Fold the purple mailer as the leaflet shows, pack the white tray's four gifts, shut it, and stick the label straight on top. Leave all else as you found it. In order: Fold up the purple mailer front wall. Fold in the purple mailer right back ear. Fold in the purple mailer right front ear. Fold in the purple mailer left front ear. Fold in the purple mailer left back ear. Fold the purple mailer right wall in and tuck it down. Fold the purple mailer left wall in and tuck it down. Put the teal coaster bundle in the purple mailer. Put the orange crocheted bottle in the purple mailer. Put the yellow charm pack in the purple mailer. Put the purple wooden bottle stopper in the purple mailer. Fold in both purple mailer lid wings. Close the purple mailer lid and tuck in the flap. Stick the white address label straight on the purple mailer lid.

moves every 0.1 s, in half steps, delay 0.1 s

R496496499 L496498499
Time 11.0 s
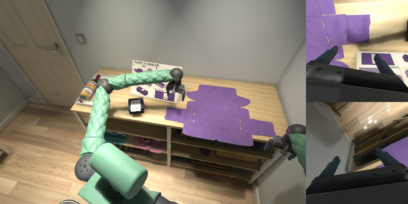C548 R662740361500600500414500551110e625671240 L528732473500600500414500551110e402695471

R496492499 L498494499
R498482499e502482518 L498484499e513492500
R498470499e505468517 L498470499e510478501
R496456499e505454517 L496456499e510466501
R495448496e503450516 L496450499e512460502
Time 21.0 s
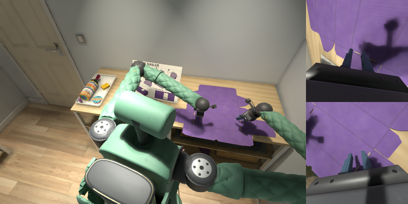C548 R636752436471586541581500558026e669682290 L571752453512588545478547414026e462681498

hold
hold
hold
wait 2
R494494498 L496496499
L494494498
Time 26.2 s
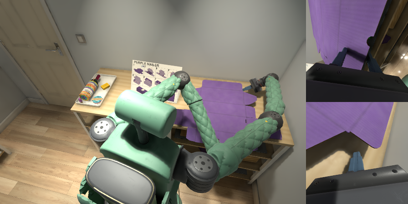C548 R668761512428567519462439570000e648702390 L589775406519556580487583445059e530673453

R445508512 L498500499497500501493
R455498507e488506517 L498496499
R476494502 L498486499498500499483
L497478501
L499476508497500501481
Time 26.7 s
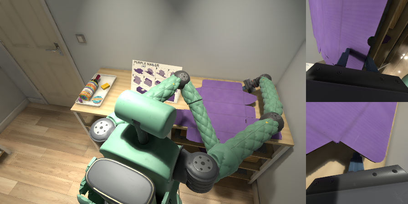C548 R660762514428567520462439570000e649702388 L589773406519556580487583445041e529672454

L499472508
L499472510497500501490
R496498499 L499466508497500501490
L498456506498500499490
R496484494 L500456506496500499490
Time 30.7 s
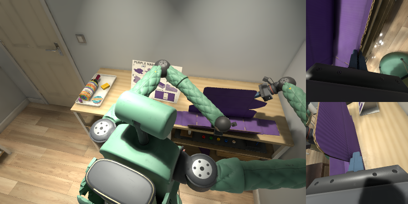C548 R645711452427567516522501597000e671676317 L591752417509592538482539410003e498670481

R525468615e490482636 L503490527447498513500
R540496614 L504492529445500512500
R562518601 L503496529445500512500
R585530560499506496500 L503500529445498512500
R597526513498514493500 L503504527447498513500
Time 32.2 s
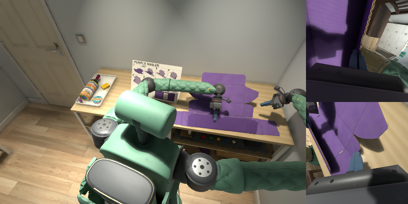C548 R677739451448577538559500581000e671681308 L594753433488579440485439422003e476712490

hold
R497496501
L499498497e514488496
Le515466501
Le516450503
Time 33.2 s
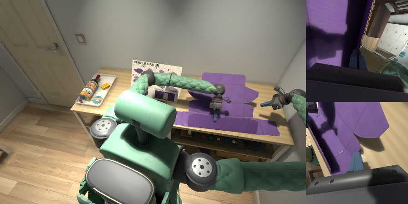C548 R676739451448577538559500581000e671681308 L595754433489579440485439422003e477698492

R498496499 L498498499
R502496501 L502498501 B499501500
R508496501 L508498503 B496503501
R514496503500502500500 L513498505500502500500 B493505502
R518494504 L517498506 B491506502
R522494504 L521498507 B490506502
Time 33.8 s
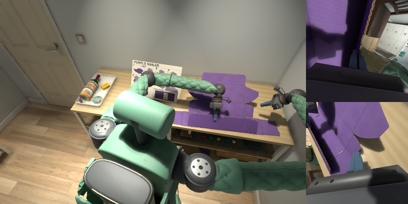C548 R677739451448577538559500581000e669681309 L595754434488579440485439423003e476698489

R526496505 L526498509 B488507502
R530498506 L529498508 B487508503
R528498506500502500500 L527498508500502500500 B488509503
R525496507e499498538 L525498507e539502480 B488508502
R523496506 L523498508 B489507502
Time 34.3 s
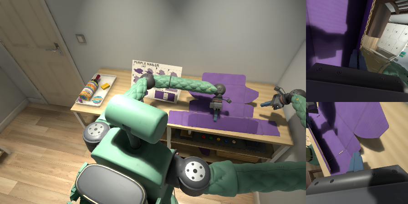C548 R677739451448576538559500581000e663681311 L595753433488579440485439422003e476697482

R521494505 L521498507 B490507502
R516496502 L516498503 B492506502
R509496503 L509498503 B494504501
L504498501
hold
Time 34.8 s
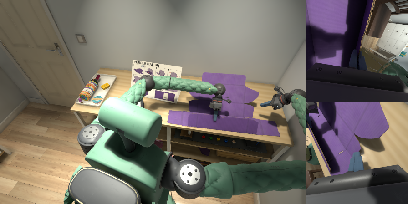C548 R677739451448576538558500581000e659681312 L594753433488579440485439422003e475697478

hold
R498496499
hold
hold
hold
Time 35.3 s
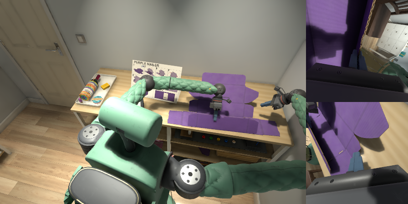C548 R677739451448576538558500581000e659680312 L595754433488579440485439422003e475697478

hold
R496528499 L496492492514500496500
R496562499 L497488484525500494500
R497580497 L497488480532500494500
R499578497 L495488479532500492500
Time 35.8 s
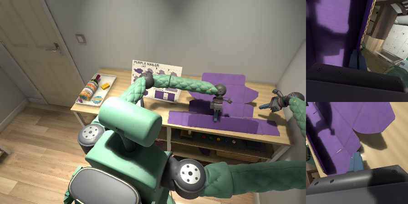C548 R677750451448576537558500581000e659684313 L595752431491588453484452414003e475689479

R492574499e498526535 L492488480534500493500
R482562502 L494490481534500495500
R466536505 L494492481534502495500
R454510503 L493492478532502494500
R454482492 L493494478534502493500
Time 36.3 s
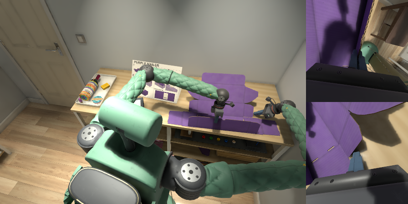C548 R672763452448577538559500581000e659687314 L593750426497598482483482403003e477673477

R457470478 L496494482534502493500
R453464471 L500496483537504492500
R452462474 L500498481536504494500
R445468482 L497498478536504494500
R441478494 L495500479534504495500
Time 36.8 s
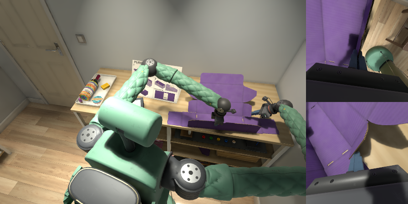C548 R661755446448577538559500581000e659685305 L593750421503599514483514402003e484657470

R435488504 L493502478534504495500
R441490511 L495502479534504495500
R487470502e502492513 L495504479532504494500
R537442492 L494504481532504494500e550472450
R567422492 L496502486520502497500
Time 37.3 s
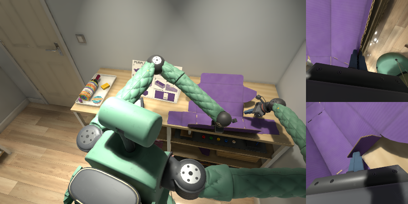C548 R655749447448577538559500581000e659683303 L592752417508590543484544412003e495646459

R567426492500502500500 L498498493
R548446466499510497500
R525474428497516497500
R509490397495520496500
R498500391497522497500 L497496497502500501500
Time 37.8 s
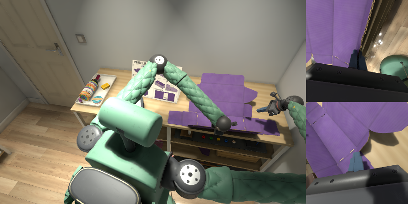C548 R666739434453578541566501575000e658681289 L592752416509589546484546413003e496645458

R497504390498524495500
R496508392495522496500
R495512394495520496500 L497498501
R495520401495520496500
R496540422497516497500
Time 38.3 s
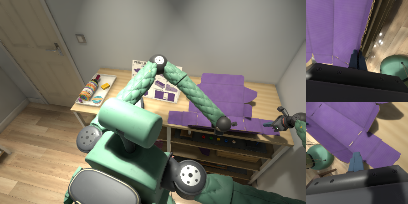C548 R666742407465581547580500560000e650684259 L591752416509588546484547413003e496645458

R495564443498510499500
R492578474498504499500
R487580493
R471556511500500500500
R455528520
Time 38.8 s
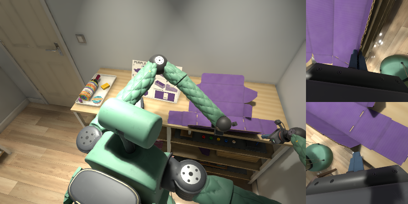C548 R663760400468582547583500556000e648685255 L592752416509588546484547413003e496645458

R456500533
R473482546
R483472553
R484470558
R473470552
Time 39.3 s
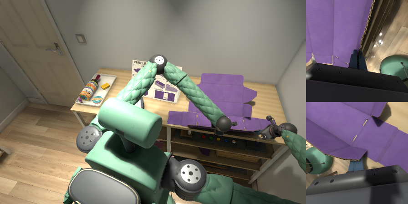C548 R656758412468582547583500556000e651685264 L592752416509588546485547413003e496645458

R458474547
R442482532e511494536 Le507512498
R443486518
R485476499
R535468474
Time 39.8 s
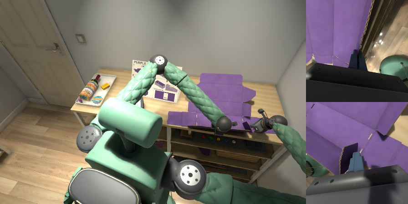C548 R647753419468582547583500556000e653684269 L591752416509588546484547413003e496645458

R557470442
R546484419502504501500
R539492420509512503500
R535496436516520508500 L496494499
R536498458520526509500 L496486499
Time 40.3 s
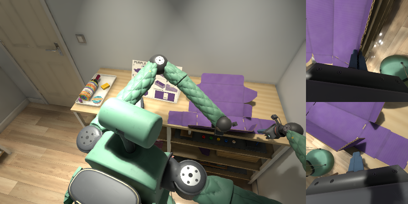C548 R660750402470578555587499549000e646685250 L592752416509588546484547413003e496645458

R535500474522528510500 L497476501
R535500480522528510500e480510465 L497472501
R535504485522528510500e484512473 L498470499
R524522498517520506500e498506495 L497470497
R512544508511514504500e510500519 L498470499
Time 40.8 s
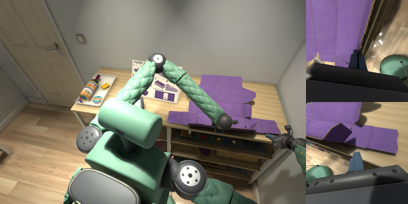C548 R669752397479564574596500528000e640687240 L592745416509588546484547413003e494642458

R499556521e521500537 L497482501
R494554523e523502542
R494534517 L496496499
hold
hold
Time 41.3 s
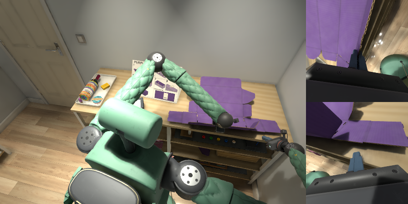C548 R669764402480562576597500525000e643688245 L592744416509588546484547413003e494640458

R495494496
hold
hold
hold
R496496501
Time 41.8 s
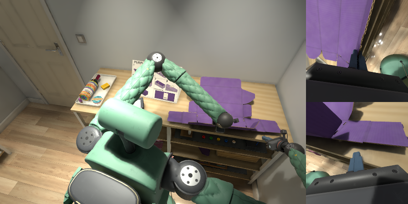C548 R669763402481562576597500525000e643688245 L592743416509588546484547413003e494640458

hold
hold
hold
R500494519
R505494540
R507496553
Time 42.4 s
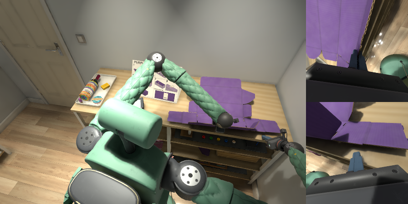C548 R669763406480562576597500525000e645687249 L591743416509588546484547413003e493640458

R503496550500502500500 L498500499
R478488543 L498508499501500503500
R453478530 L496518499
R445462518 L497524497
R447448513 L497528497
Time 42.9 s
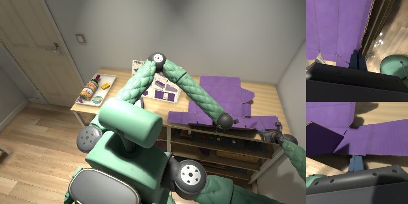C548 R664760415481562576597500524000e648686255 L592747416508588547485547413003e495642458

R450448510 L496526499
R450456510 L496522499
R450466508
R454472503
R475480474 L498500499
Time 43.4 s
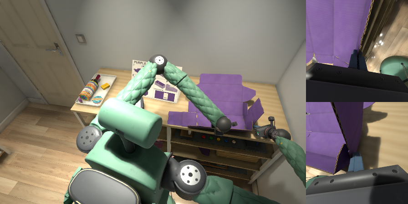C548 R652751418481562576597500524000e647686253 L591752416509588547484547413003e496645458

R499484442e476508453
R514472426e468512440
R513454428502498501510e466512439
R506440441501492496506e471508449
R500438453501486490508e479510469
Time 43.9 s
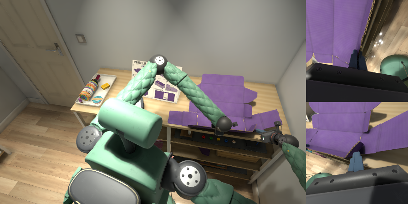C548 R654742401480561576597499526004e638688237 L592752415509588546483547413003e496645458

R490454473501478485500
R483474490500472481504
R480490497499470478500
R477496500501470479505
R477498500501470479500
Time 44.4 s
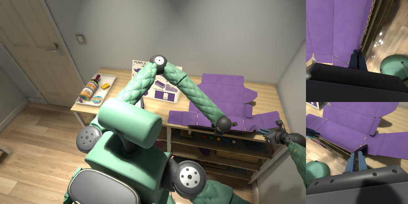C548 R651736398473565571586483548015e637689236 L592752416509588546483547413003e496645458

R477496500502470477504
R477496500502470477500
R477498500501470479504
R477498500501468479500
R478498501499470478504
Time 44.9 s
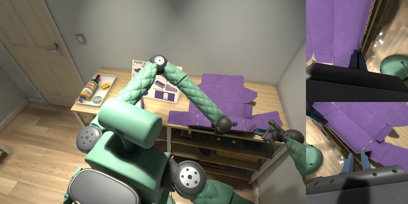C548 R645736398468570564565467568023e639688239 L592752416509588546483547413003e496645458

R478496501499470478500
R478496501501470479504
R479496499501470479500
R479498499502470477504e512500521
R478500501501470479500e513502524
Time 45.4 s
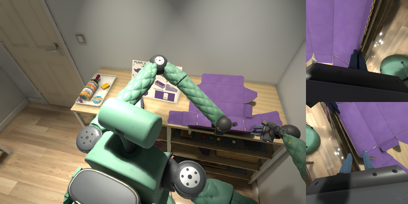C548 R641737398466576555537457582035e642688243 L592752416509588546483547413003e496645458

R475508506501470479500
R470528519502478484500
R468548531500486489500
R470554536499494496500
R473554535
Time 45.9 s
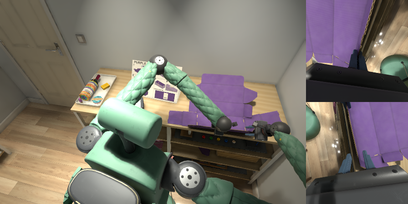C548 R634746404466580550517453587035e646686251 L592752416509588546483547413003e496645458

R473552533
R475548529
R483528519
hold
hold
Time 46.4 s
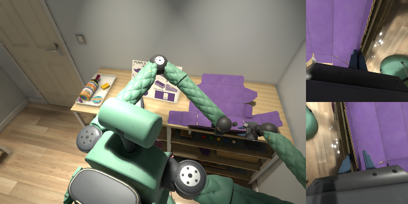C548 R630756410466580550517453587035e650685259 L592752416509588546483547413003e496645458

R496496499500500500465
hold
R498496499
hold
hold
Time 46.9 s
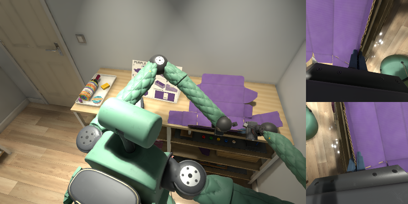C548 R630756410466580550517453587003e650685259 L592752416509588546483547413003e496645458

hold
hold
hold
L496498501500500500531
hold
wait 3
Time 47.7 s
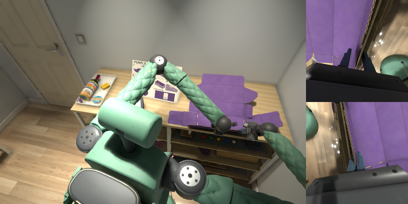C548 R630756410466580550517453587003e650685259 L591752416509588546483547413034e496645458

hold
L495478490
L493446472
L481426464499496496497
R496496499 L465428468495490490500
L450450486492486482500
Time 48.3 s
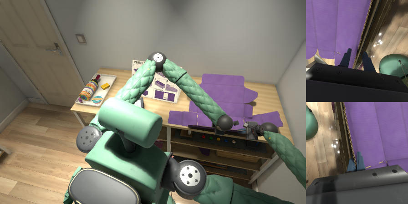C548 R630756410466580550517453587003e650685259 L588740410510589545487546412031e493638458

L439476504489480477495e443496541
L433494516485478476491e434508549
L434500519485478476500
L434502519486478474495
L433502516486476474500
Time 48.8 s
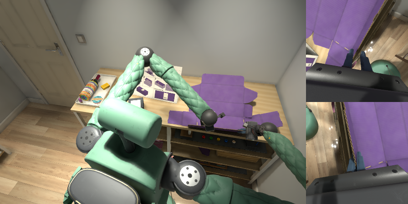C548 R630756410466580550517453587003e650685259 L572738413523590538514535408017e473638471

L434502519488476474495
L434500519488478474500
L434500519486478474497e417532543
L431502520486476474500e413536541
L433504521488476474500e416546538
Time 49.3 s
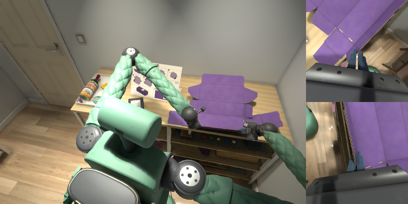C548 R630756410466580550517453587003e650686259 L555738419536587533540518410008e451646483

L433510521488478474500e409556540
L441528517489480477493e424564535
L450556514490484481500e444578527
L469576508494490487500e474584518
L488586504e500582513
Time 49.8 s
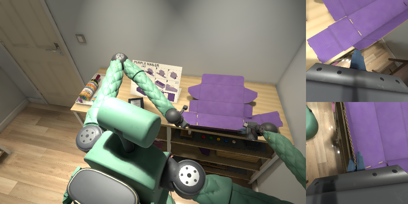C548 R629756410466580550517453587003e649686259 L541750423547582532555500417000e433663491

L511572500e527562503
L535550498e544544496
L547522506e537522496
L545496522e520500497
L535480538e503484497
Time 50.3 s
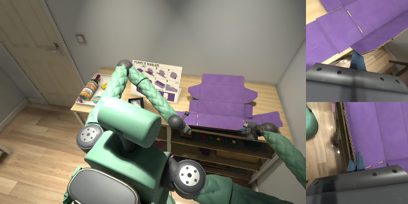C548 R630756410466580550517453587003e650685259 L550761425547582532556501417000e440672490

L530470547e492478499
L536468547e499478497
L547472536e514484496
L557482518e537494492
L566488505e553500489
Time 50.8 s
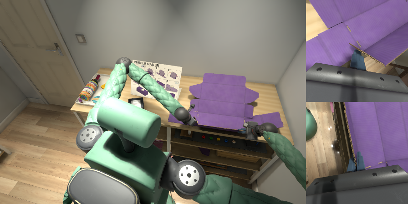C548 R630755411467580551519453586003e649686258 L561755435547582532556500417000e442666490

L553494495e551506488
L525494496e531506492
L503496497
hold
hold
